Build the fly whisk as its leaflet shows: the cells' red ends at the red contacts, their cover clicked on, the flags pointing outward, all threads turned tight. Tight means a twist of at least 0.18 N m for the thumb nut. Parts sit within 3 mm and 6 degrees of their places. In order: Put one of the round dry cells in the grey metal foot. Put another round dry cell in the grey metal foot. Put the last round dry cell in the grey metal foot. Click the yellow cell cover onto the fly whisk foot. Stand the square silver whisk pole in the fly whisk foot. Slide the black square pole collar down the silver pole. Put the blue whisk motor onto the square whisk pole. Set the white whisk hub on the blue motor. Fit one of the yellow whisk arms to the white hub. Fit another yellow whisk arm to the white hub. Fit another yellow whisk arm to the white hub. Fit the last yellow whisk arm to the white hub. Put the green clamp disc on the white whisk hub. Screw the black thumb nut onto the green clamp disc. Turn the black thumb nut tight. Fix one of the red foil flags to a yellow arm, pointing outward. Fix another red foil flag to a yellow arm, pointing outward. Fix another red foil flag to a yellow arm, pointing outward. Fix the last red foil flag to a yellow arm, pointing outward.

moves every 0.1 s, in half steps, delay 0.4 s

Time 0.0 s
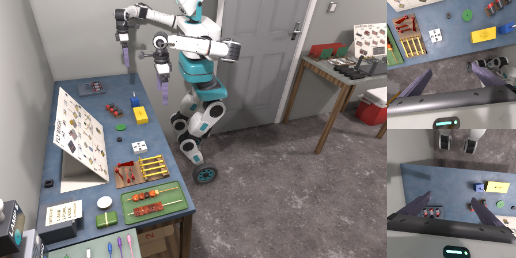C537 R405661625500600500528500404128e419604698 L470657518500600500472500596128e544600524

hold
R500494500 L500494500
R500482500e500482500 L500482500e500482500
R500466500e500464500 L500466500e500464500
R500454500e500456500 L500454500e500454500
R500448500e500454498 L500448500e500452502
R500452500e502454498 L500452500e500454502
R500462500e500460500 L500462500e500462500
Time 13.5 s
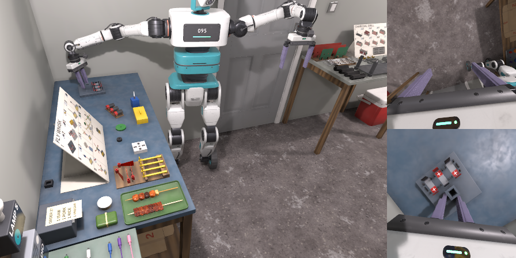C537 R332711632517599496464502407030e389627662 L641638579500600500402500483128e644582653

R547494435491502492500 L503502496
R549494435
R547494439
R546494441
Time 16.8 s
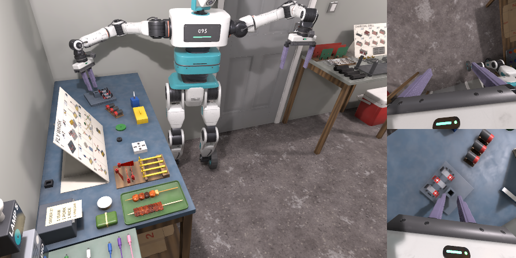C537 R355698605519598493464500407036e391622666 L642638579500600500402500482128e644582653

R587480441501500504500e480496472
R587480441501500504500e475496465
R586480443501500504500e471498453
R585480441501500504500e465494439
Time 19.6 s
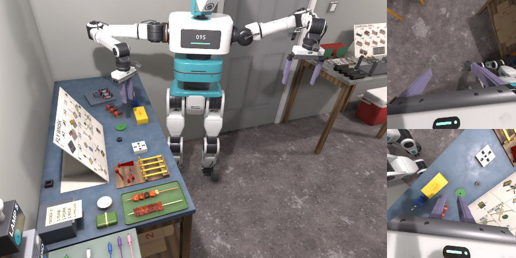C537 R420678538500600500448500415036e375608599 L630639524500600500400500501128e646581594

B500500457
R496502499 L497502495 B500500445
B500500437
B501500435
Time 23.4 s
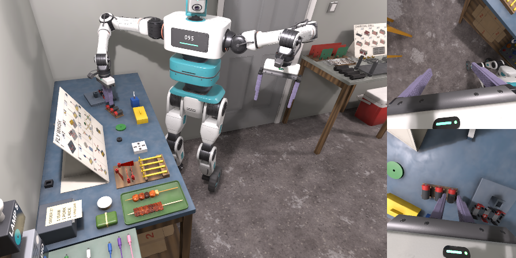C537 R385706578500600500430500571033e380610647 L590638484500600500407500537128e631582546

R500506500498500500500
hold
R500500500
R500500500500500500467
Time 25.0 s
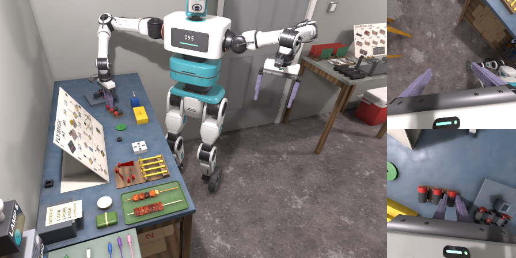C537 R384712578500600500431500572025e379610646 L590638484500600500407500537128e631582546

R487480532502426500500e518506536
R487488532500422500500e519504532
R486492534500422500500e519502532
R486492534500422500500e521504532
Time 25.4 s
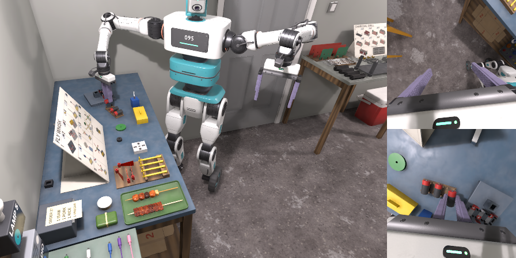C537 R383702580499600499418500557025e382610652 L590639484500600500407500537128e631582546

R487494532502424500500e519504532
R485494532502424500500e518502527
R485494532502422500500e518502525
R487494532500422500500
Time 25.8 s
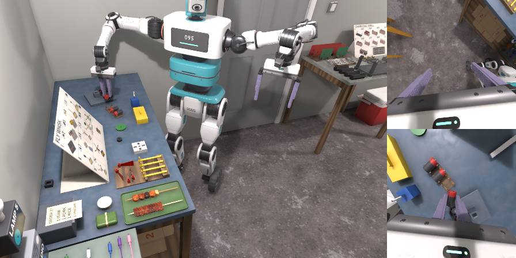C537 R380698588500600499400500495025e387611662 L590638484500600500407500537128e631582546

R487494532500422500500
R485494532502422500500
R485494532502422500500e518498523
R486496534500422500500e521502522
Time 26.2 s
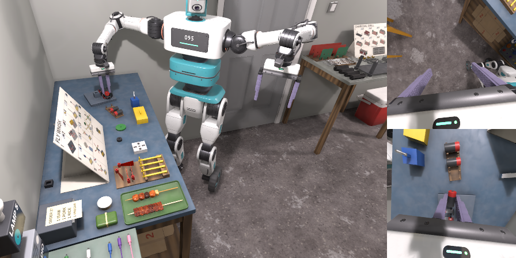C537 R377697595500600500420500440025e391612668 L590638484500600500407500537128e631581546

R486496534500424500500e521498522
R487498532502424500500e517494519
R485502532502422500500e515494517
R485506532500422500500e516496515
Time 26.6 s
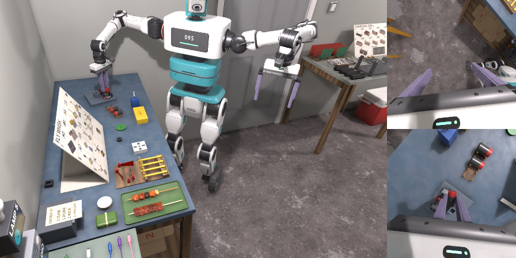C537 R373696603500600500467500406025e396611673 L590639484500600500407500537128e631582546

R487512530500428500500e512498510
R490526521500448500500e505498505
R494534511502470500500e498500500
R497522504502486500500e496502497
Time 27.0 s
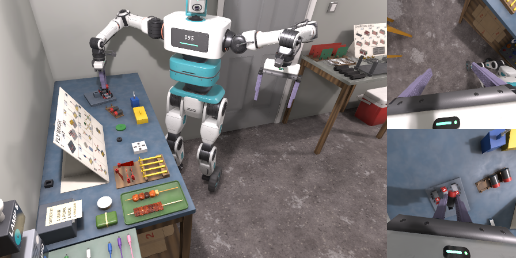C537 R370696610500600500525500403025e400610677 L590639484500600500407500537128e631582546

R500506502500496500500e500500500
Re502498502
hold
hold
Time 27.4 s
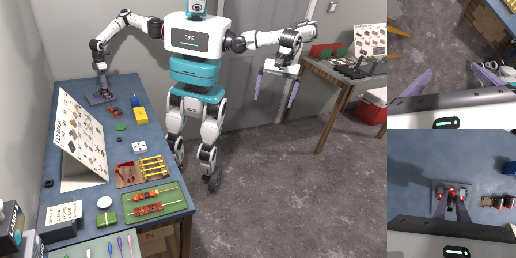C537 R368702614501600501556501417025e400610677 L590638484500600500407500537128e632581546

hold
hold
R501508496
R501514494500500498500
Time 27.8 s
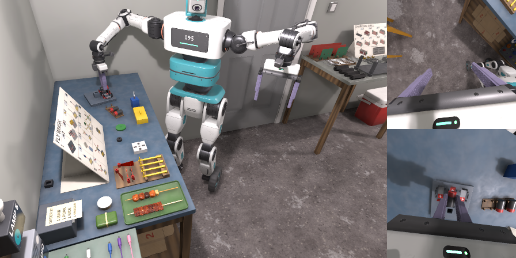C537 R368702614500600501557500418025e400610677 L590639484500600500407500537128e631582546

R502518498
R502522500
R500522500
R500520500
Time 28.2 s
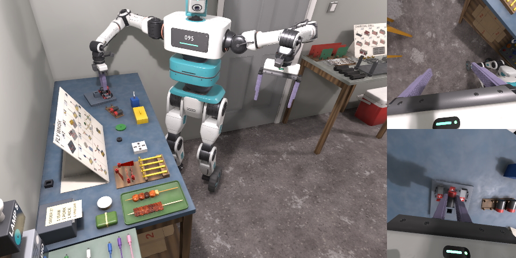C537 R368703614501600501557500418025e399610676 L590638484500600500407500537128e631582546

R500518500
R500516500
hold
hold
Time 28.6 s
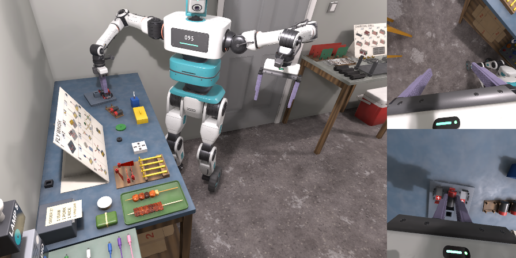C537 R368708614501600501557500418025e397610675 L590638484500600500407500537128e631582546

hold
R500504498500500500510
R500504498500500500507
hold
R500502500
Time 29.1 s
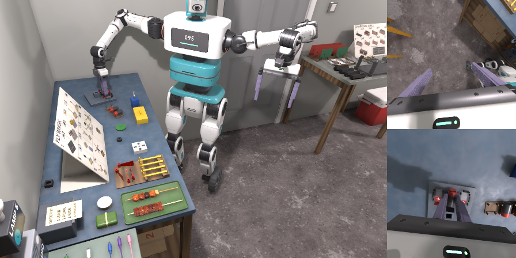C537 R368710614501600501556500417025e397610674 L590638484500600500407500537128e631582546

hold
hold
hold
hold
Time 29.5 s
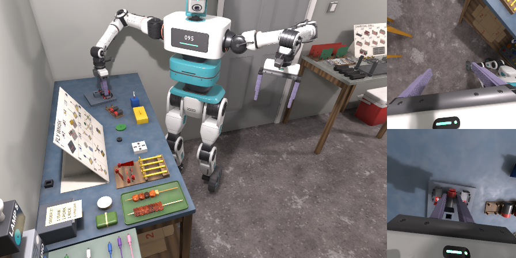C537 R368710614501600501556500417032e396610674 L590638484500600500407500537128e631582546

R500478500
R501456496
R511450482500498500500e505502505
R520458463500494500500e493504493
R531472438500492500500e476506476
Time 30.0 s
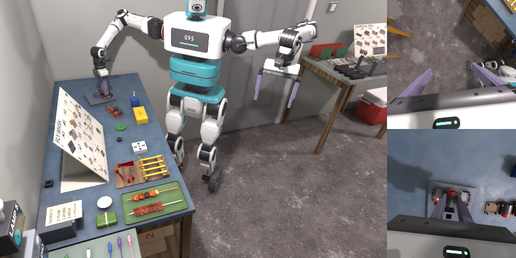C537 R368708614501600501557500418032e397609675 L590638484500600500407500537128e631582546

R541486422500492500500
R547496411500490500500
R550498407500488500500
R550500407498488500500
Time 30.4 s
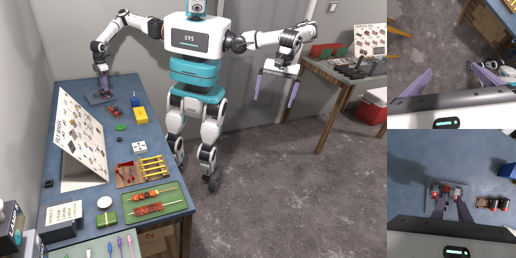C537 R373699605501600500559500420032e396610673 L590638484500600500407500537128e631582546

R547504411498488500500
R542512420498490500500
R536520431498492500500
R524530455
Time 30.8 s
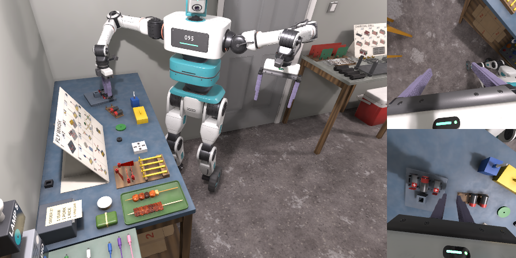C537 R384699585500600501566500425032e384609657 L590638484500600500407500537128e631582546

R512534480500498500500
R503524494
R500508498
hold
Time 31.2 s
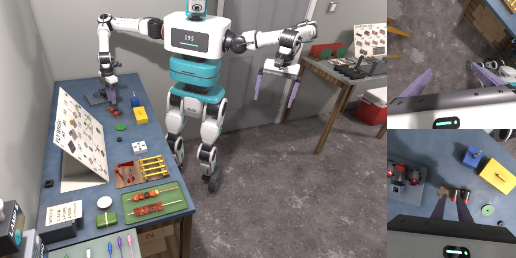C537 R392703571500600500570500429032e377610640 L590638484500600500407500537128e631582546

hold
hold
hold
hold
R500520500498500500500
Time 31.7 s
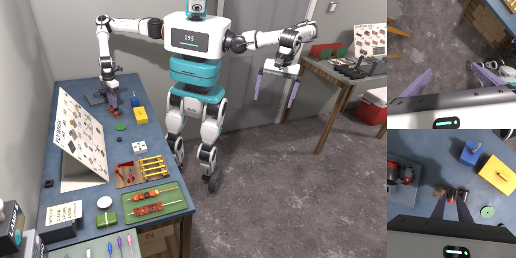C537 R392706570500600500571500429032e377610638 L590638484500600500407500537128e631582546

R500536500498502500500
R500532500
R500518500
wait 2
R500500500500500500468
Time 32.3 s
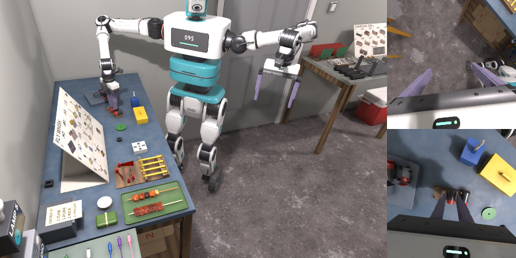C537 R392711570500600500570500429032e377611636 L590638484500600500407500537128e631582546

hold
hold
hold
hold
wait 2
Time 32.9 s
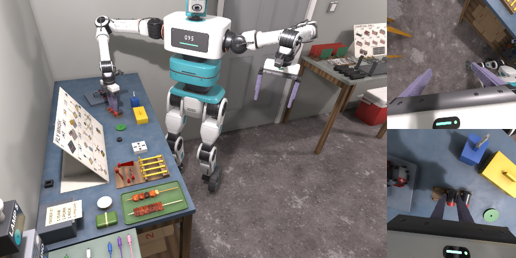C537 R392712570500600499570500429032e376611636 L590638484500600500407500537128e631582546

hold
R502476500
R499454504
R488448520500502500500
R479454543500506500500
R469464566500510500500
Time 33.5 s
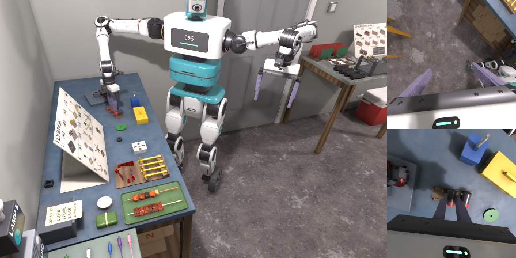C537 R392712570500600500570500429025e377611637 L590638484500600500407500537128e631582546

R460472581502512500500e541502592 Le500498500
R455478588502512500500
R455484588500512500500
R457494586502512500500
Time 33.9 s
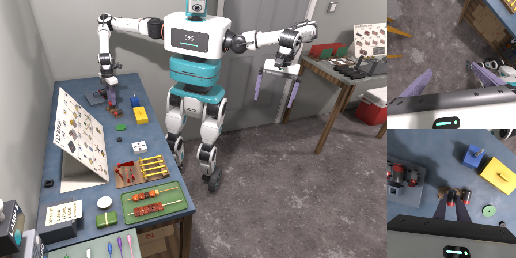C537 R390702575500600499569499427025e379610645 L590638484500600500407500537128e631582546

R463504575502512500500
R476522549
R488532524
R494524509502502502500
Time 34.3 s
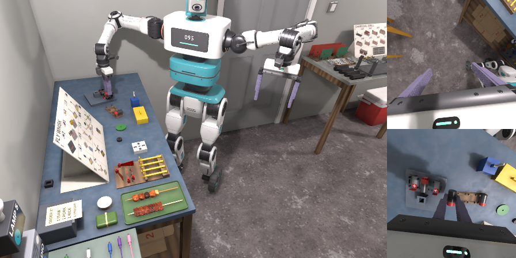C537 R380697593500600499562499421025e390610666 L590638484500600500407500537128e631581546

hold
R500500500500500500500
hold
hold
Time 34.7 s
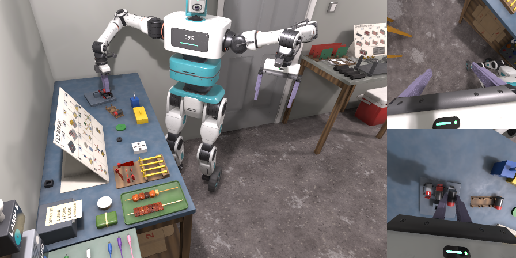C537 R374702605500600500557500418025e395609673 L590638484500600500407500537128e631581546

hold
hold
R502506498498500502500e504506503
R503514496e502506502
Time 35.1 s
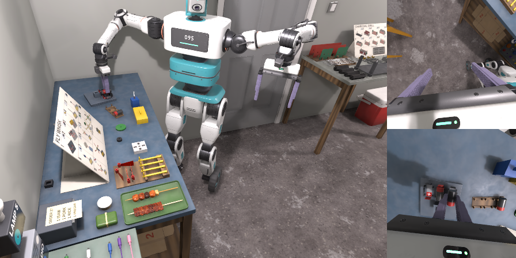C537 R374702605500600500557500418025e395609673 L590638484500600500407500537128e631581546

R500518498e497504495
R500522500
R500522500
R500520500
R500518500
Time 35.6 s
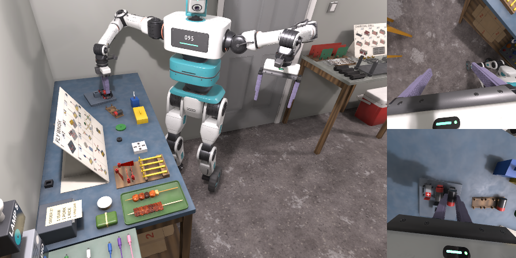C537 R374704605499600499557500418025e395610673 L590638484500600500407500537128e631581546

R500516500
hold
R500504500500500502500
hold
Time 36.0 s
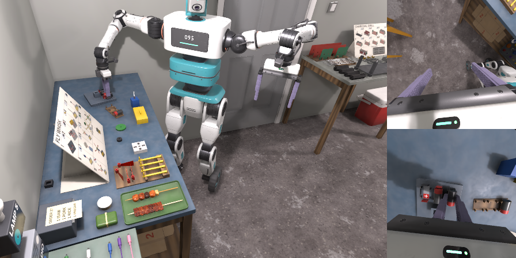C537 R374709605499600499557500418024e394610671 L590638484500600500407500537128e631581546

hold
R500504498498500500510
R500504498498500500507
hold
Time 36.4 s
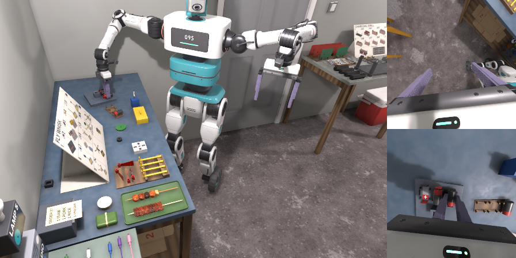C537 R374710605499600499556500417024e393610670 L590638484500600500407500537128e631581546

hold
hold
R500500502
hold
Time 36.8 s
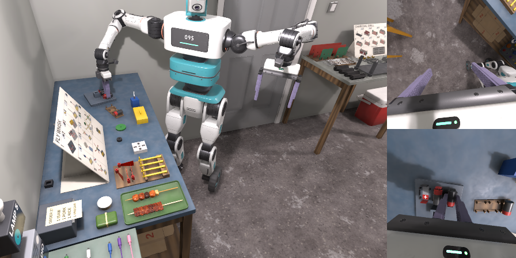C537 R374710605499600499557500418033e393610671 L590638484500600500407500537128e631581546

hold
hold
hold
R500478502
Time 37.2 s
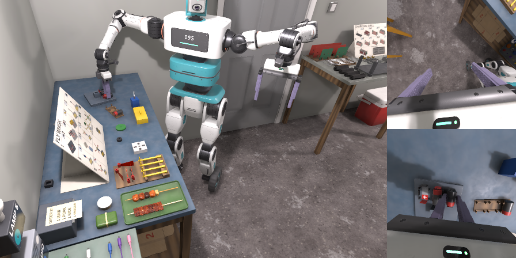C537 R374710605499600498557499418032e393610671 L590638484500600500407500537128e631581546

R502456498
R512452480500498500500e502506500
R523458459502496500500
R535472439502492500500
R543486424500490498500
R551494413500490498500
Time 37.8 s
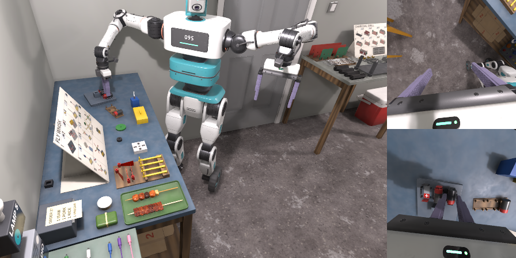C537 R375704604499600498557500417031e395610672 L590638484500600500407500537128e631581546

R554498410500490498500
R554500410500488498500
R551502411500488500500
R546510420500490500500
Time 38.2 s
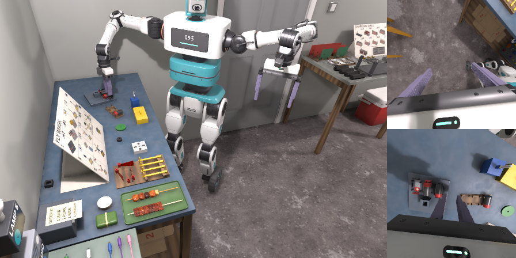C537 R382699592499600499561500421031e389610664 L590638484500600500407500537128e631581546

R539520434500492498500
R525530458e488500437
R512536478498498500500e494498463
R503524492
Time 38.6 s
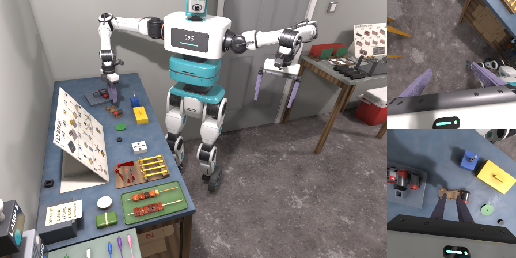C537 R395699570499600500568501427031e377609637 L590638484500600500407500537128e631581546

hold
hold
hold
hold
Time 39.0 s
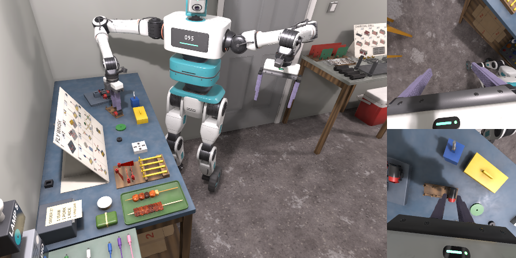C537 R400706562500600501570501429031e375610626 L590639484500600500407500537128e631582546

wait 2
R498520498
R498536498
R500532500
R500518500
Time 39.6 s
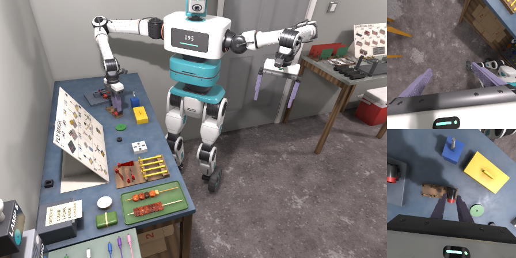C537 R400706562500600500570500429031e375610627 L590638484500600500407500537128e631582546

hold
hold
R500500500500500498468
hold
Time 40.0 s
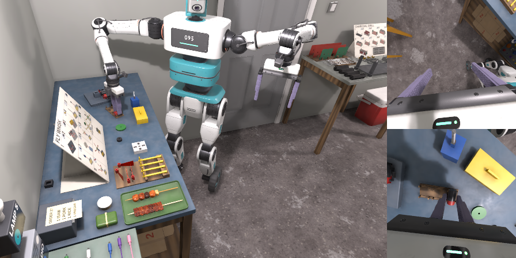C537 R400711562500600500570500429031e375611624 L590638484500600500407500537128e631582546

hold
hold
hold
hold
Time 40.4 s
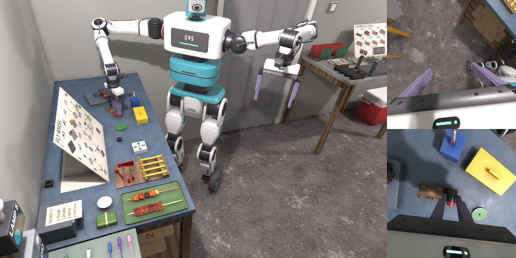C537 R400712562501600500570500429031e375611624 L590638484500600500407500537128e631582546

R500478500
R499456504
R488450520500502500500
R477454539500504500500
R464462559500506500500
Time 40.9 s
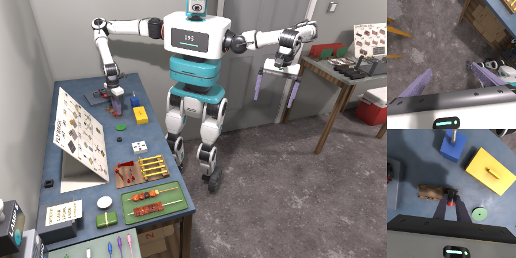C537 R400712562501600500570500429025e375611624 L590638484500600500407500537128e631582546

R455472574500506500500
R450480583502506500500
R447482586502508500500
R447484588502508500500
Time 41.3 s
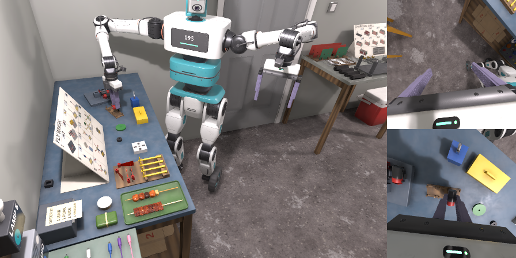C537 R397702566501600500569499428025e376609634 L590638484500600500407500537128e631582546

R446488590502508500500e555510584
R444492590502508500500
R445494588502506502500
R447496588502506502500
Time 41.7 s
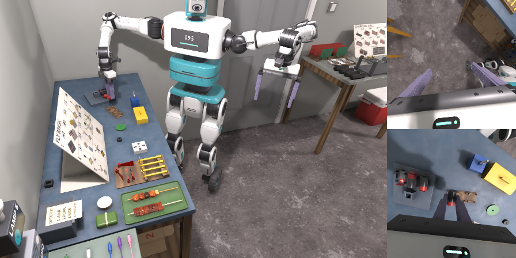C537 R385697586501600500565499424025e387610661 L590638484500600500407500537128e631582546

R447500584500508500500e544500542
R453510575500508500500e536506530
R461520564e525504520
R475530540502502502500e511504508
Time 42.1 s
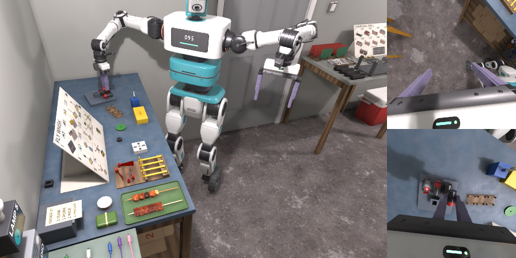C537 R374695603501600500561500421025e396611673 L590638484500600500407500537128e631581546

R488536520502502500500e500504500
R495522507
hold
R500500500
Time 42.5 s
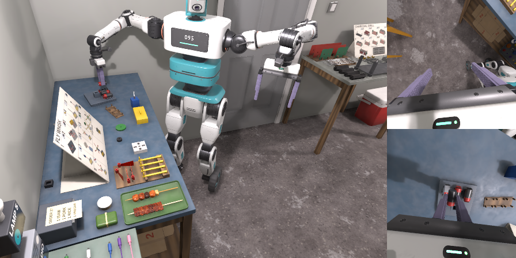C537 R363698621501600500557499418025e404612681 L590638484500600500407500537128e631581546

hold
hold
hold
hold
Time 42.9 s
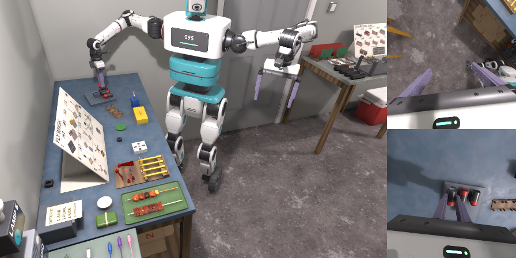C537 R362702623501600500557500418025e404612681 L590638484500600500407500537128e631581546

R500506498500500502500
R503514496
R502518498
R500520500
R498522500
R500522500
R500518500
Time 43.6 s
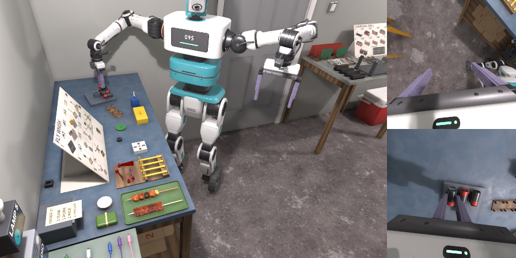C537 R362704622500600500557500418025e403612680 L590638484500600500407500537128e631581546

R500514500
R500508500
hold
hold
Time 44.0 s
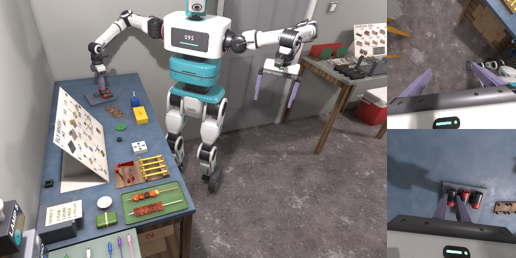C537 R362708622500600500557500418025e402612679 L590638484500600500407500537128e631581546

R500504500498500500510
R500504500498500502507
hold
R500504500500500500500
hold
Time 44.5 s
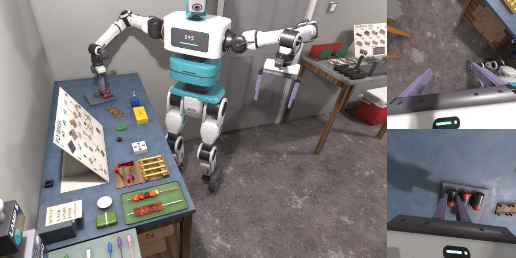C537 R362710622500600500557500418025e401612679 L590638484500600500407500537128e631581546

hold
hold
hold
hold
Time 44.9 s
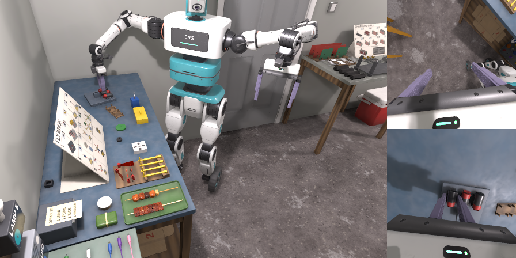C537 R362710622500600500557500418033e401612679 L590638484500600500407500537128e631581546

hold
R500478500e509504508
R502456498e514500512
R512448488500510500500e514498512
R528450476500520500493e509496508
R546460457500534500500e500500500
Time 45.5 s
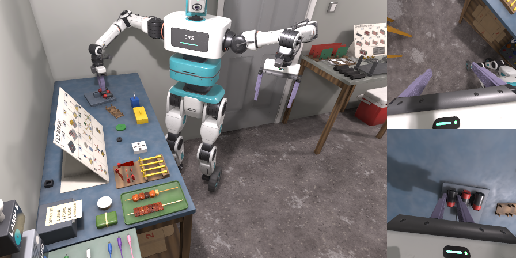C537 R362708622500600500557500418032e402612679 L590638484500600500407500537128e631581546

R564472442500548498500e488504490
R574480431500556500500e477506480
R579486430500560500500
R579490430500560498500
